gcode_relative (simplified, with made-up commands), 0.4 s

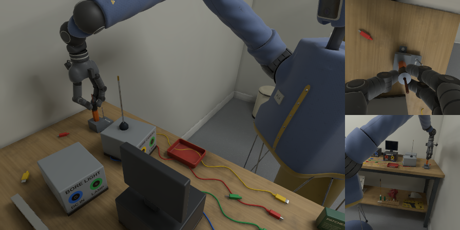R 921 -85 126, -4 -5 -100, -62 -78 7, 10, tips 0 -17 176, 15 15 177, -15 16 178. Base. Camera 715 666 552, -13 -83 -55, -99 13 3

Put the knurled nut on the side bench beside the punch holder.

G91 G1 X-2.7 Y0.7 Z0.3 A0.1 B0.1 C44.4 S0.0
M100 (middle) 0.0 -1.2 -0.6
